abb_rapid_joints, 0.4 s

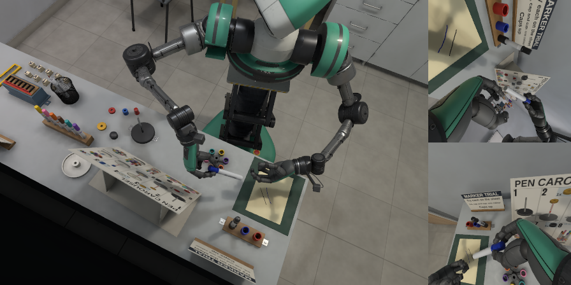R joints 79 60 -62 108 84 -69 93, 535 -134 239, -8 76 -65, 79 -35 -50, 11, tips 16 32 124, 24 58 125, 5 59 125, -10 43 56, -22 41 51. L joints 28 42 -32 107 109 -47 97, 487 23 193, 2 -92 38, -36 35 87, 32, tips 15 -23 124, 24 -70 125, 6 -70 125, -10 -40 66, -22 -39 59. Torso joints 235. Base. Camera 848 -139 1072, -44 -1 -90, -16 98 7
T_ROB_R: MoveAbsJ [79.0,59.6,-61.6,108.1,83.6,-69.4,92.8], vmax, fine, tool0;
T_ROB_R: g_MoveTo 11.0;
T_ROB_R: Set_thumb [15.7,32.0,124.0];
T_ROB_R: Set_index [24.1,57.6,125.4];
T_ROB_R: Set_middle [5.4,58.5,124.9];
T_ROB_R: Set_ring [-9.9,43.2,56.3];
T_ROB_R: Set_little [-22.2,41.4,51.1];
T_ROB_L: MoveAbsJ [28.2,42.5,-31.6,106.8,109.3,-46.7,97.4], vmax, fine, tool0;
T_ROB_L: g_MoveTo 31.9;
T_ROB_L: Set_thumb [14.6,-23.2,124.1];
T_ROB_L: Set_index [24.1,-70.3,125.0];
T_ROB_L: Set_middle [5.9,-69.8,125.0];
T_ROB_L: Set_ring [-9.6,-40.5,65.5];
T_ROB_L: Set_little [-21.5,-39.1,59.3];
Set_torso [235.2];
Set_base [0.0,0.0,0.0];

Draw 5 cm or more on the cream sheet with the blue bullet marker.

T_ROB_R: MoveAbsJ [87.7,44.3,-70.6,98.9,66.1,-73.5,80.7], vmax, fine, tool0;
T_ROB_R: g_MoveTo 0.0;
T_ROB_R: Set_thumb [15.6,42.8,121.0];
T_ROB_R: Set_index [23.1,53.7,124.1];
T_ROB_R: Set_middle [5.4,51.9,122.1];
T_ROB_R: Set_ring [-9.9,43.4,56.2];
T_ROB_R: Set_little [-21.6,41.4,52.0];
T_ROB_L: MoveAbsJ [27.8,42.2,-31.3,106.8,109.7,-46.6,96.8], vmax, fine, tool0;
T_ROB_L: g_MoveTo 32.1;
T_ROB_L: Set_thumb [14.5,-23.4,124.1];
T_ROB_L: Set_index [24.1,-70.6,125.1];
T_ROB_L: Set_middle [5.8,-69.5,124.9];
T_ROB_L: Set_ring [-9.7,-40.8,64.9];
T_ROB_L: Set_little [-21.4,-39.3,59.4];
Set_base [0.0,0.1,0.0];
